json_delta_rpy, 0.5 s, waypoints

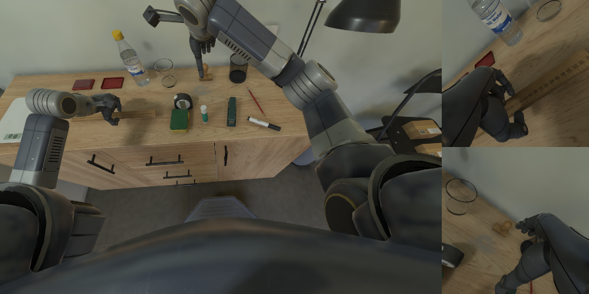R 577 26 186, 0 0 -100, 100 0 0, 96, tips 15 -12 123, 21 106 124, 4 106 125, -13 107 122, -28 104 102. L 497 363 31, 1 0 -100, -100 0 -1, 18, tips 17 -24 107, 17 -68 108, 6 -45 64, -10 -41 57, -22 -41 52. Camera 95 -3 535, 43 -3 -90, -8 -100 0

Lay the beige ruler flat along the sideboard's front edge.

{"right": {"position": {"x": 0.3, "y": -0.1, "z": -0.1}, "rotation": {"roll": 0.1, "pitch": -0.1, "yaw": 0.0}}, "left": {"position": {"x": -65.0, "y": -0.1, "z": -18.2}, "rotation": {"roll": -0.1, "pitch": 0.5, "yaw": -0.2}, "grip": 0.02, "thumb": {"thumb_x": 0.2, "thumb_y": -3.7, "thumb_z": -1.8}, "index": {"index_x": 0.7, "index_y": 4.8, "index_z": -1.6}, "middle": {"middle_x": 0.0, "middle_y": 0.0, "middle_z": -0.1}, "ring": {"ring_x": -0.2, "ring_y": 0.6, "ring_z": 0.7}, "little": {"little_x": 0.3, "little_y": 0.0, "little_z": -0.1}}}
